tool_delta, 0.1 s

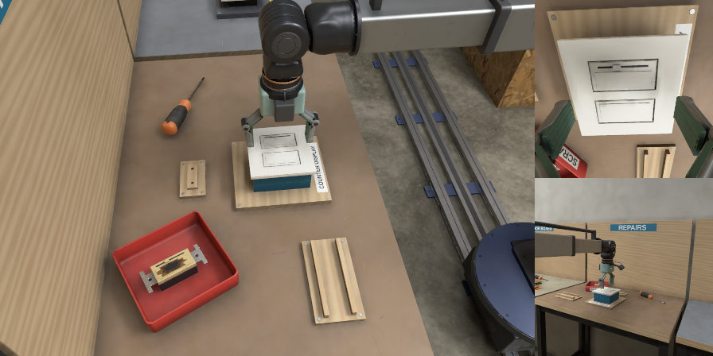R 21 606 586, 0 100 0, 99 0 10, 96. Base. Camera 700, 0 77 63, 100 0 0

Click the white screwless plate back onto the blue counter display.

R500500504500500500500
